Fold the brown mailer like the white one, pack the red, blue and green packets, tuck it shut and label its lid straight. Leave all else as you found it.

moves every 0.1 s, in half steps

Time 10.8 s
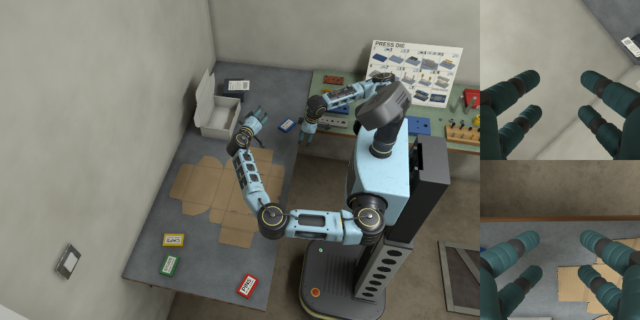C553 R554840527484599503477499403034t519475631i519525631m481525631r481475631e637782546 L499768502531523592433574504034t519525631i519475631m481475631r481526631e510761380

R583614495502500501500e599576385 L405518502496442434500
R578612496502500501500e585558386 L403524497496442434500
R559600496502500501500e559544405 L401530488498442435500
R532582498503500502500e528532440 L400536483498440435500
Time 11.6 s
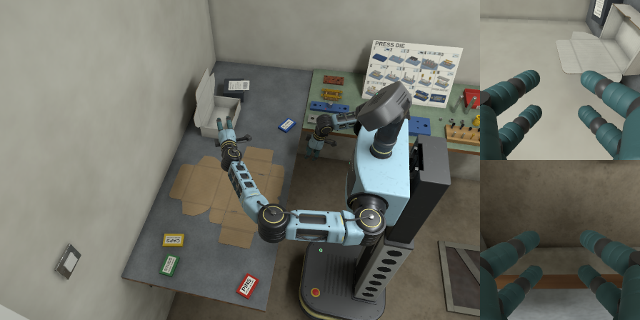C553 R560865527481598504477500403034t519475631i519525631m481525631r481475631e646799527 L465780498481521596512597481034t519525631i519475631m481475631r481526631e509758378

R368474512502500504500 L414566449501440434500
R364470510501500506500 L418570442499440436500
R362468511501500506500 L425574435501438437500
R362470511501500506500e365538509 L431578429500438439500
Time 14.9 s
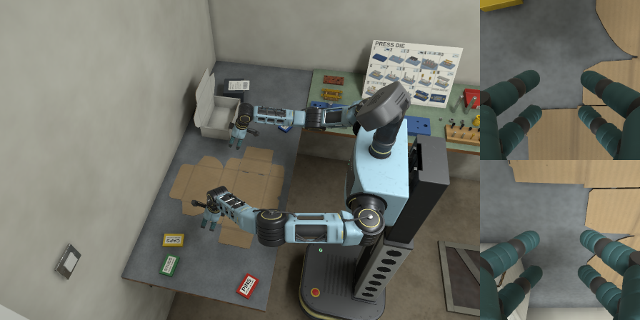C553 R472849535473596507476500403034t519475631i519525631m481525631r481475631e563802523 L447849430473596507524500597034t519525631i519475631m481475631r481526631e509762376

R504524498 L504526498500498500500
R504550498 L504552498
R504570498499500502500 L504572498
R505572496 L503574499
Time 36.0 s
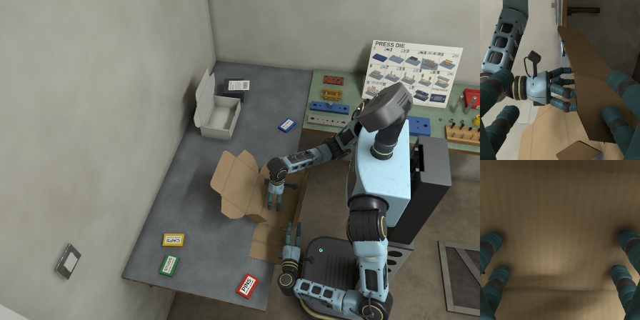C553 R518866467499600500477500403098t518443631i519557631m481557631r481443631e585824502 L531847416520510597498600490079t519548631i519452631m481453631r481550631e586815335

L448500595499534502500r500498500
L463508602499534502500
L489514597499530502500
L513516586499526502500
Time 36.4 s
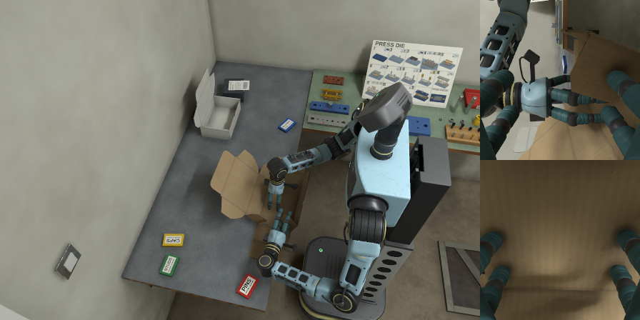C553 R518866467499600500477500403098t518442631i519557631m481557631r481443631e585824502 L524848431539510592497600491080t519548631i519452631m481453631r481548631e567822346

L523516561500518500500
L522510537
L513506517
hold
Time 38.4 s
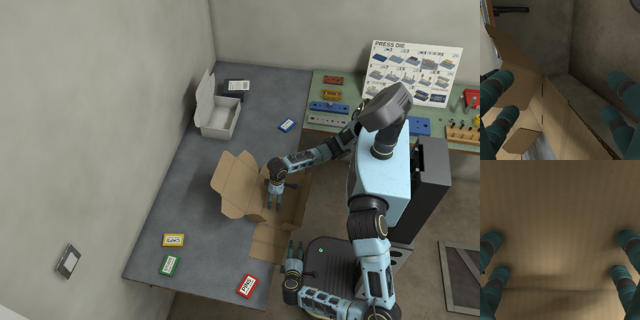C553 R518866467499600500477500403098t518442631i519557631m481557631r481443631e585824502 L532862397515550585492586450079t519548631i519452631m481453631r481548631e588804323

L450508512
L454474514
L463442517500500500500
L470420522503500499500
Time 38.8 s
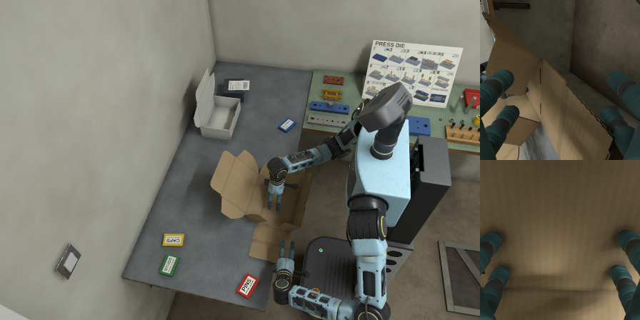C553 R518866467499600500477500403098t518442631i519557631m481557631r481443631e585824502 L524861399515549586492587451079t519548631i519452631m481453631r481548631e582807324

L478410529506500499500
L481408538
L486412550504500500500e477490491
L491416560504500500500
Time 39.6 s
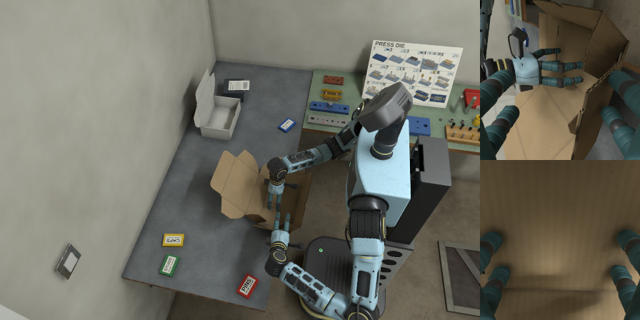C553 R518866467499600500477500403099t518442631i519557631m481557631r481443631e585824502 L521834417516546588493589455081t519549631i519452631m481453631r481548631e573806324

L517470595513500498500
L521482591515500498500t500498500
L517490564
L508490536503500499500
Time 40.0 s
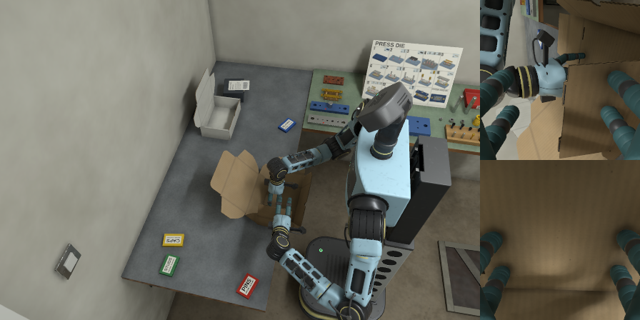C553 R518866467499600500477500403099t518442631i519557631m481557631r481443631e585824502 L523830431516539591494592461080t519549631i519452631m481453631r481548631e570812330

L497480505486502503500
L488466488472504507500t499498500
L481458477461506509500
L481454474457506509500
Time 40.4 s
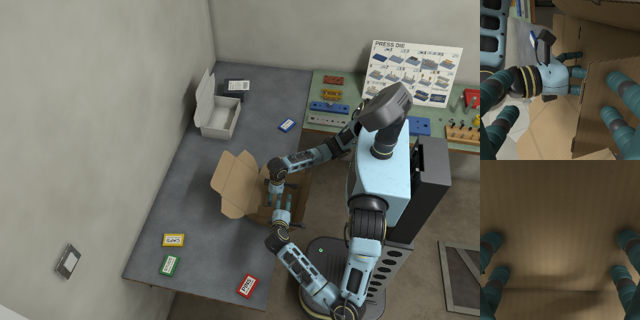C553 R518866467499600500477500403099t518442631i519557631m481557631r481443631e585824502 L522826431517548586491588453079t518548631i519452631m481453631r481548631e564809329

L482458472454508509500
L484464473453510511500
L488474474456522515500t501500501
L492484474461534518500
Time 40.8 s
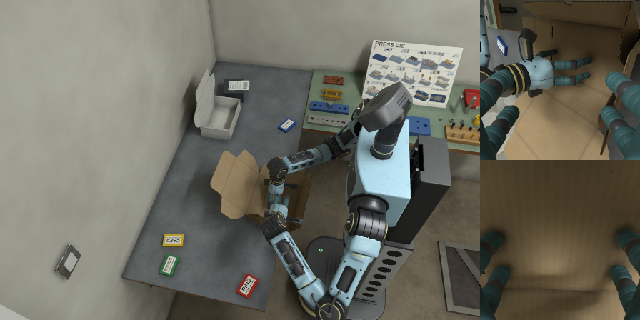C553 R518866467499600500477500403099t518442631i519557631m481557631r481443631e585824502 L519820425518572567481570431078t518547631i519452631m481453631r481548631e551803329

L498494473464552520500t501501500
L503502472467564522500
L506508471469574523500
L508510472469578523500e442476533
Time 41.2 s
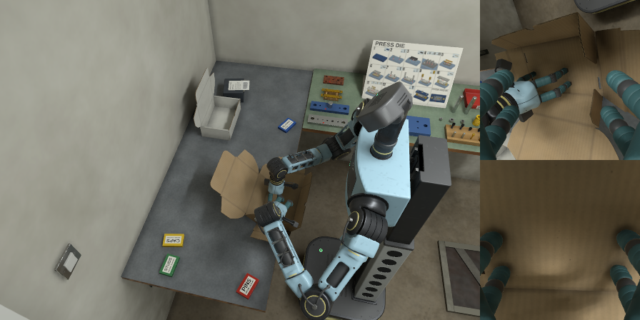C553 R518866467499600500477500403099t518442631i519557631m481557631r481443631e585824502 L519820420525584547455554429079t519548631i519452631m481453631r481548631e540800333

L510510473469580523500e439458523
L509510475470574522500e441446515
L505508480479552515500e460456508
L505504489489528507500e479474504
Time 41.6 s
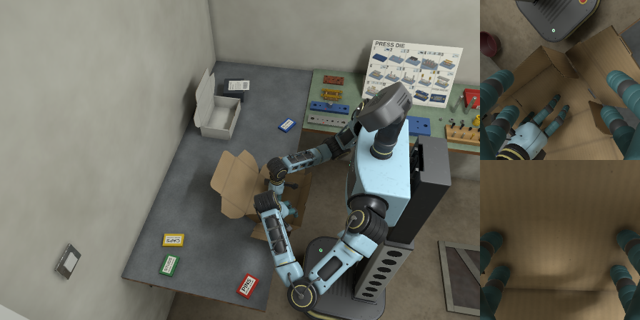C553 R518866467499600500477500403099t518442631i519557631m481557631r481443631e585824502 L521822415528594520421534450079t519548631i519452631m481453631r481548631e531793337

L502500497
hold
hold
hold
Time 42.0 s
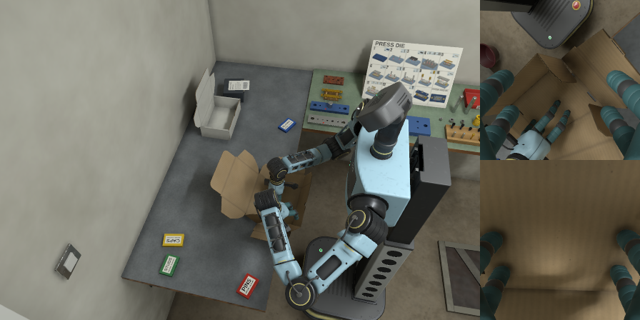C553 R518866467499600500477500403099t518442631i519557631m481557631r481443631e585824502 L521822413528595515416532455079t519548631i519452631m481453631r481548631e530791337

L520526529500526512500t500503500i500497500m500497500r500503500e485498521
L539550555497554524500e473510547
L554570573496574533500r500502500
L558574578496580533500
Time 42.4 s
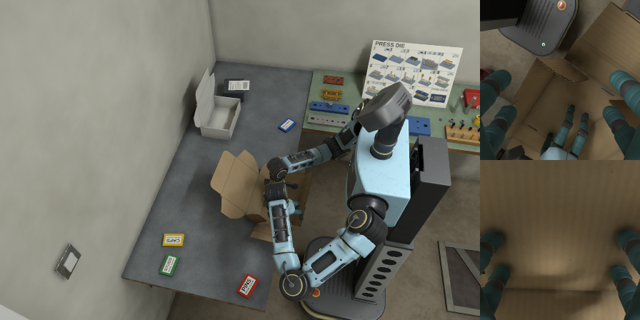C553 R518866467499600500477500403099t518442631i519557631m481557631r481443631e585824502 L525829420521598507405522476084t519551631i519450631m481450631r481550631e526793343

L556576577498580534500
L553578570499574532500
L542584557499560525500
L531588541500542519500
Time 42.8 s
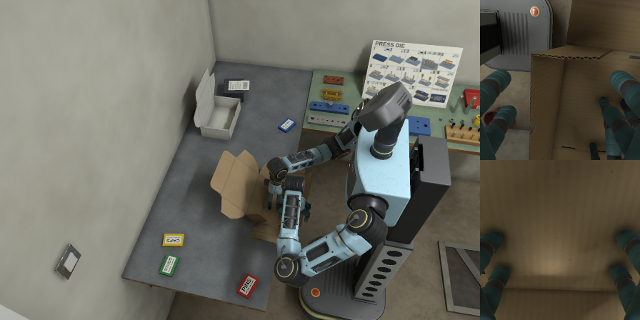C553 R518866467499600500477500403099t518442631i519557631m481557631r481443631e585824501 L534842431504600500402504518085t519551631i519450631m481450631r481550631e524798356

L513592525500524512500
L496588514
L477572511
L461554514
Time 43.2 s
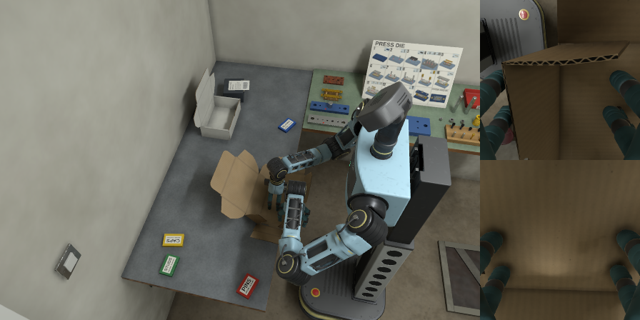C553 R518866467499600500477500403099t518442631i519557631m481557631r481443631e585824501 L534857435499600499404500529085t519551631i519450631m481450631r481550631e526802360

L457544513
L460540511e507512507
R505516503 L474542508
R507510504499502497500 L488542504
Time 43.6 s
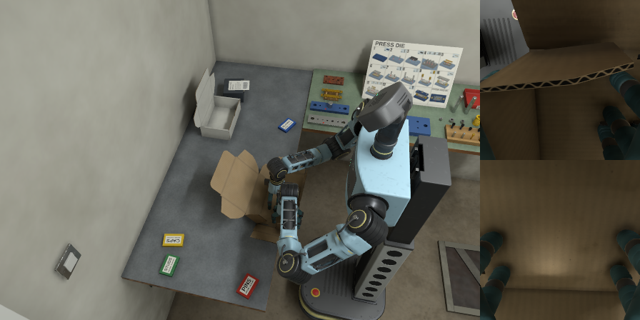C553 R518866467499600500477500403099t518443631i519557631m481557631r481443631e585824502 L527864437500600499404500529086t519551631i519448631m481449630r481550631e527803361

R507490507499504497500 L493536503i500502500m500501501
R510468511 L497522501
R509446520500496500500 L500522500
R506434532500484500500t500499500i500501500m500501500r500499500 Lr500502500
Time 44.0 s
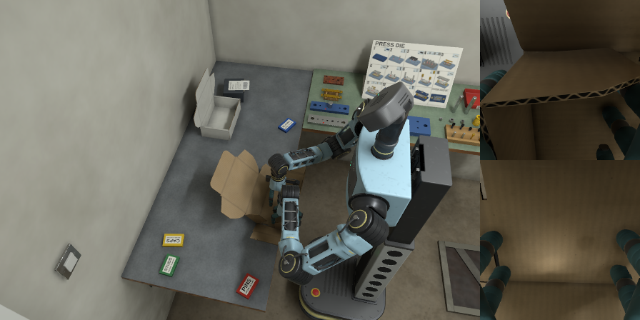C553 R519862468500600500476500403098t518443631i519557632m481557632r481443631e585824503 L527866437497600501404497529085t519550631i519449631m481449631r481550631e527804361

R504438550500460500500 Lt499500500
R507446565500438500500
R507454577500422500500e490456604 Lr500502501
R506456581500414500500e486432625 Li500501501
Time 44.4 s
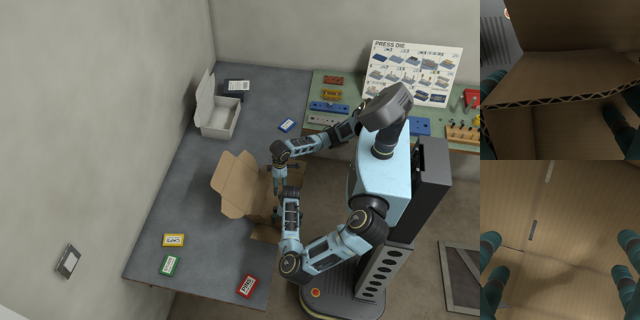C553 R521851480499600500512500401100t518442631i519558632m481558631r481442631e584820513 L527866437496600501404496528085t519551631i519450631m481449631r481550631e528804361

R505458583501412498500e485412634
R507460580499416497500e491406621
R505472557499440497500e495428584 Lt500500501r500503501
R503484533
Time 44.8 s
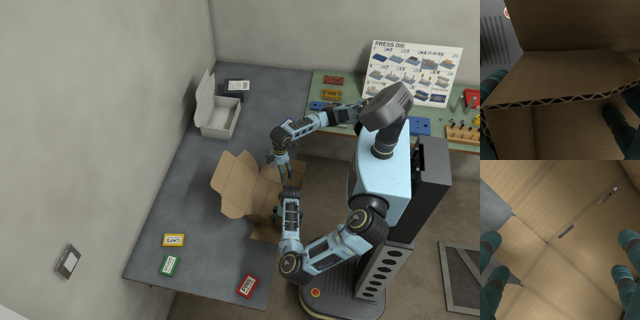C553 R522844491499600500553500415100t518441631i519558632m481558631r481442631e583806534 L527866437496600501404496528084t519551631i519450632m481449631r481550631e528804360

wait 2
Lr500504501
hold
Li500499500
Li500499499
R493504503
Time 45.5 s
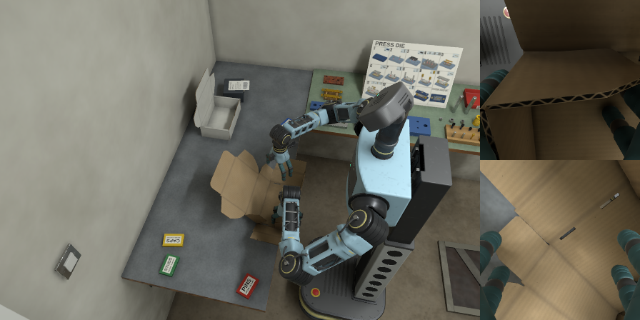C553 R522844492499600500555500416100t518441631i519558632m481558631r481442631e583804536 L527866437495600502404495528085t519551631i519450631m481450631r481550631e528804360

R492506502 Lr500505500
hold
Lm500500499
L497518501
hold
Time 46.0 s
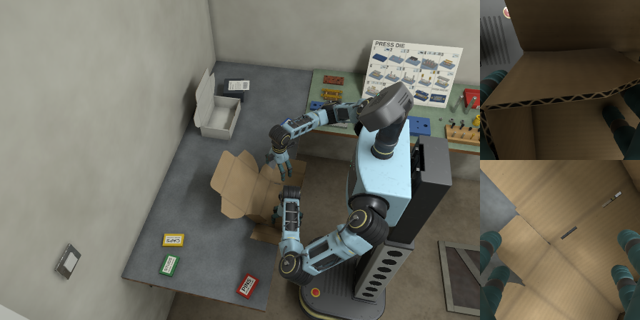C553 R521844492499600500555500416100t518441631i519558632m481558631r481442631e582804535 L527866437495600502404495528085t519551631i519449631m481450630r481550631e528804360

Lr500505500
R496504507500498500500t500506500i500495500m500495500r500505500 Lt499500500r500506500
R489514533501484498500t500512500i500489500m500489500r500511500
R480528563501470498500t500512500m500489500r500511500 Lm500500501
R467542576501466498500t500512500i500490500m500489500r500511500
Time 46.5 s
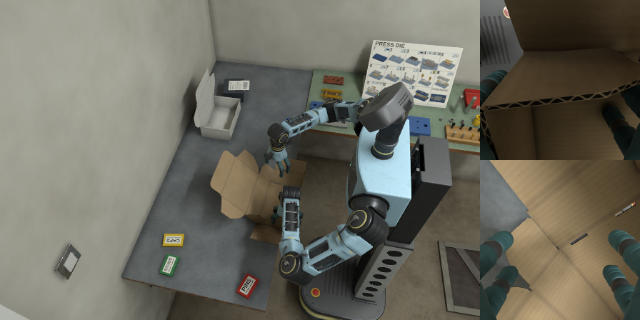C553 R519847498500600500563500422079t518453631i519549632m481548632r481452631e583803537 L527866437495600502404495528085t518551631i519449631m481449631r481550631e528804360

R460554569500470500500t500505500i500490499m500489499r500511499 Li500500501
R462570547t500505500i500491500m500491500r500504500
R473578525500490500500t500505500i500496500m500496500r500505500
R494556506t500501500i500499500r500502500 Li500501500r500506499
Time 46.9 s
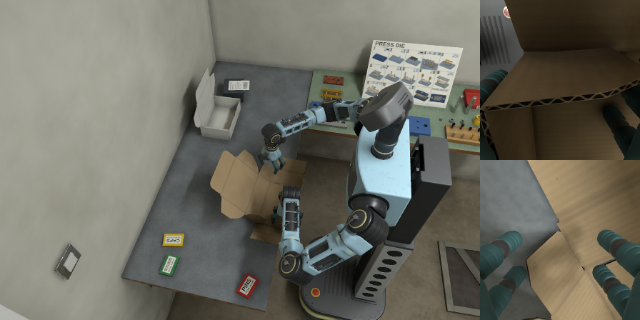C553 R514858505501600500571499430063t518461631i519540631m481540631r481459631e583802537 L527866437495600502404495528086t518551631i519449631m481449631r481550631e528804360

R517524492500496500500t500508500i500488499m500487499r500514499 Lt500499500
R543488472498494499500t500501500i500498500m500498500r500502500
R560468457498490496500t500507499i500490499m500490499r500510499
R556466431494484494500t500498500i500503500m500504500r500497500
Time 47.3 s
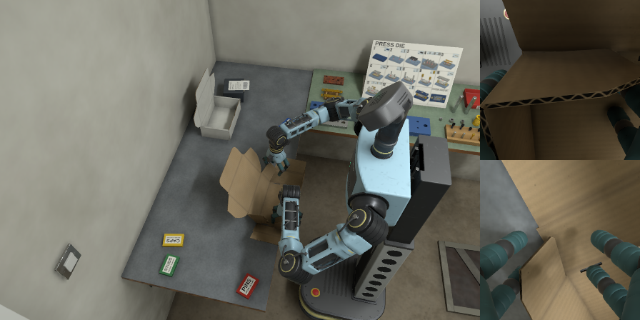C553 R521857501501600499574498433051t518465631i519533631m481532631r481465631e586803539 L527867437495600501404495528084t519550630i519450631m481449631r481555631e528804361

R542478413494478491500r500497500 Lr500501500
R515498403495472492500i500505500m500506500 Lt500500501m500501500r500500501
R491514408499466497500r500498500 Lr500499501
R475528423500462500500r500501500 Lr500498501
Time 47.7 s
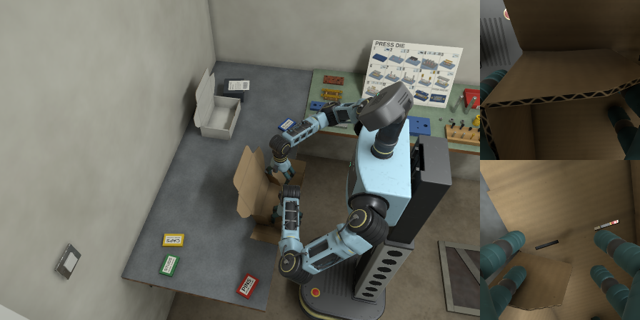C553 R524856487505600497582495443059t518462631i519537631m481537631r481459631e582805534 L527867437495600500404495528085t519551631i519450631m481450631r481555631e528804361

R469530443501464503500 Lr500497500
R483508471501478503500r500502500 Lt500500501r500496500
R507478493501496503500 Lr500495501
R533446511500514500500r500501500 Lr500495501
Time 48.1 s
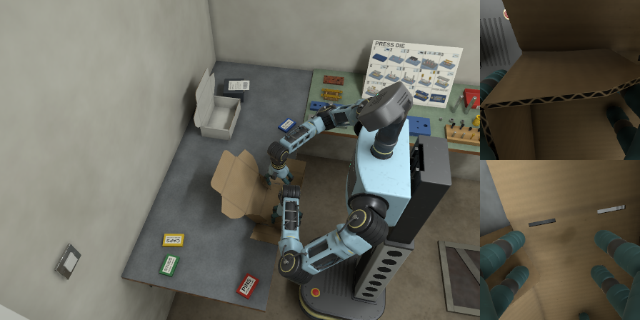C553 R522856481503600499589496455059t518462631i519538631m481538631r481462631e578807530 L527866437495600500404495529084t519550631i519450631m481450631r481554631e527804361

R550428526499530497500 Lr500495501
R555432544497550493500e539470550 Lr500494501
R554448557496566488500e549466554
R555468562496578483500 Lr500493501
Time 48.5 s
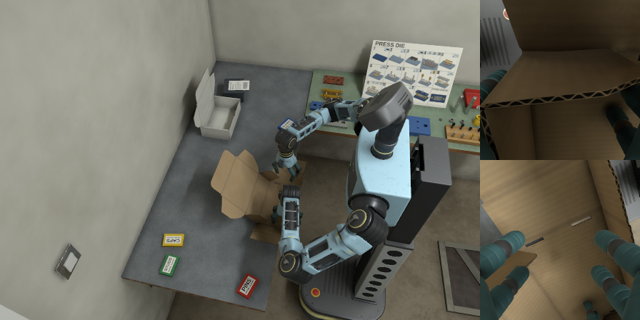C553 R531846488506600496572493431059t518462631i519538631m481538631r481462631e584803538 L527866437495600501404495528084t519550631i519450631m481450631r481553631e527804361

R560478563495584481500 Lm500500499
R570486558498586480500 Lt500501501r500492500
R583492549501586479500
R593496539505586477500 Lm500499500
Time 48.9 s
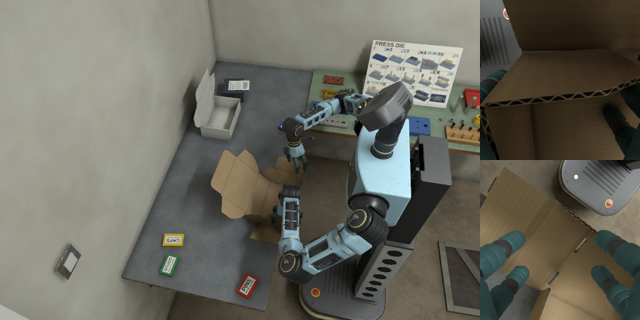C553 R544843497513599489530486406059t518462631i519538631m481538631r481462631e597797545 L527866437495600501404495528084t519550631i519450631m481450630r481550631e528804361

R600502529505586477500
R601512520503586480500 Lr500495501
R593528513500582488500 Li500500499
R568554504500562500500 Lm500500501r500496501
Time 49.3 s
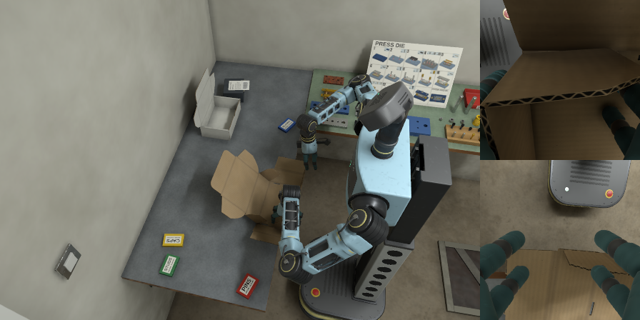C553 R560846500515598484481487403059t518462631i519538631m481538631r481462631e612785552 L527866437495600501404495528084t519550631i519450631m481449631r481549631e528804361

R537574502503538511500
R504570500502518515500 Lt499501501i500499500m500501501
R479552504502508515500
R444532503501502517500
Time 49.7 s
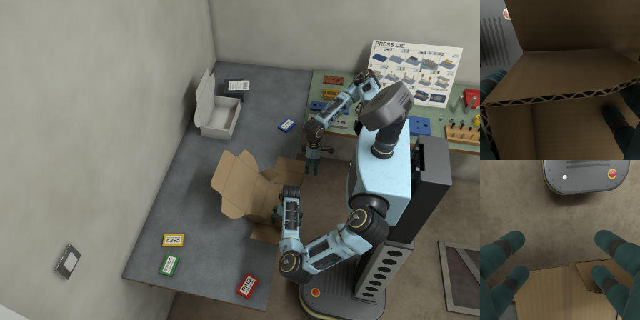C553 R561857500505599483470486406059t518462631i519538631m481538631r481462631e617780553 L527866437495600501404495528085t519551632i519449630m481449631r481550631e528804361

R416520500500500519500 Lr500497501
R399512485498500518500 Li500501501
R393508467496500514500
R398506449 Lr500497501
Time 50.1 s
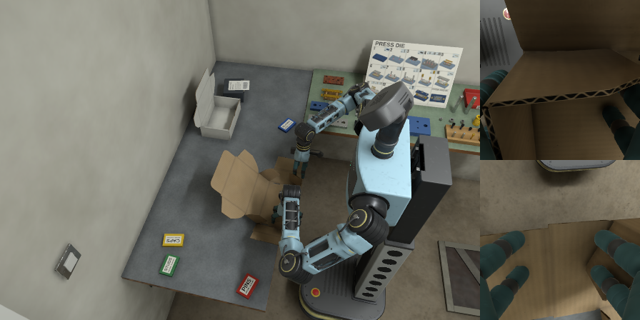C553 R545859498496598482472481406059t518462631i519538631m481538631r481462631e613793548 L527866437495600501404495528085t519551632i519449631m481449632r481550631e528804361

R410504433495500504500 Lt500499500i500505500m500504500r500494501
R440502423 Lt500494500i500512501m500510501r500489501
R469500420 Lt500496500i500509500m500508500
R492500434i500502500 Lt500494500i500508500m500507500r500489500
